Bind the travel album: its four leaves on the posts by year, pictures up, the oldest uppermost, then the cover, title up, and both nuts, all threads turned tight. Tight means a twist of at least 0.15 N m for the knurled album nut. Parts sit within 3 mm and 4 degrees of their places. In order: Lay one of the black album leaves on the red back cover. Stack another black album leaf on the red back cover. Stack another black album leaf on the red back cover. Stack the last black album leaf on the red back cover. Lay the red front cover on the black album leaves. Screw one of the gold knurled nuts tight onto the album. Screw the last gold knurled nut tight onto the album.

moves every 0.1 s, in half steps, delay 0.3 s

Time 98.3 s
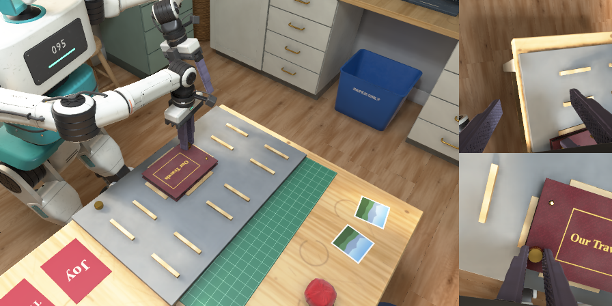C547 R473712455500600500441500419022e423636400 L480691498532594488574467441104e455641580

R499506498500612500500
R499506498500612500500
R499506498500612500500
R499506498500614500500e501494502
R500504500500614500500
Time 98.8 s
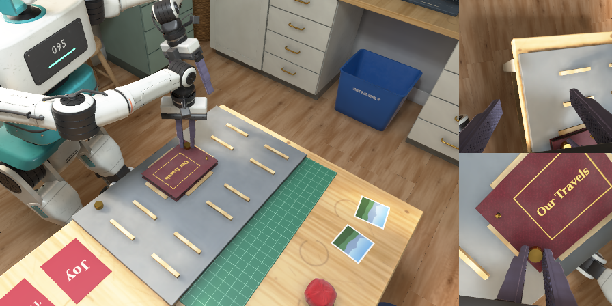C547 R473712455500600500400500500022e423635400 L480691498532594488574467441104e455641580

R500504500500614500500
R500504500500614500500
R500504500500614500500
R500502500500614500500
R500502500500614500500e498488501
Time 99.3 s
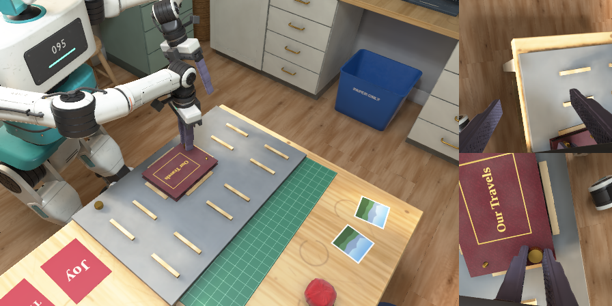C547 R473713455500600500459500591023e423634401 L481691498532594488574467441104e455641580

R500502500500614500500
R500502500500608500500
R500502500500568500500
hold
R499500498500506500500
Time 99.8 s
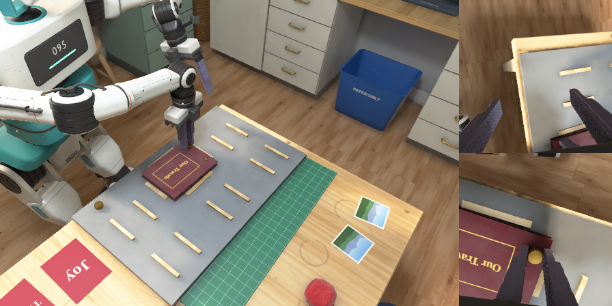C547 R473713456500600500558500581022e423632401 L480691498532594488574467441104e455641580

hold
hold
R499500498500502500519
hold
hold
hold
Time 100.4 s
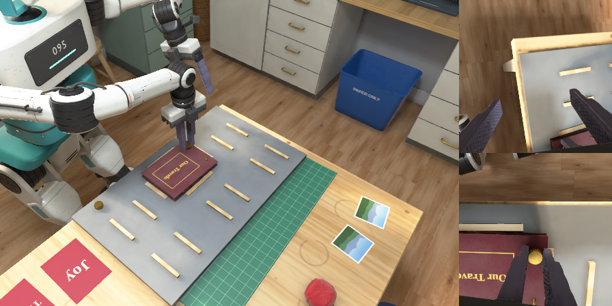C547 R473713456500600500573500568021e423631401 L481691498532594488574467441104e455641580

R501500502500498500500
R501498502500486500500
R500494500500472500500
R500490500500446500500
R500486500500422500500
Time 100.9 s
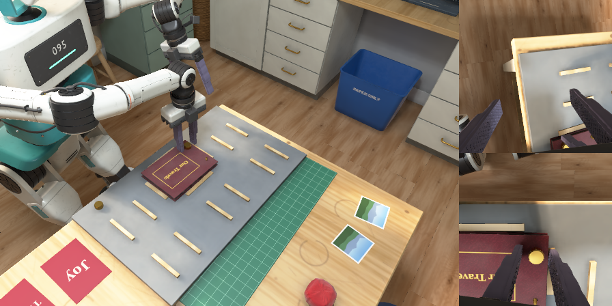C547 R473713455500600500573500568040e423631401 L481691498532594488574467441104e455641580

R500482500500406500500
R496480495500398500500
R476486478498394496500
R456494457498394492500
R446494446499394487500
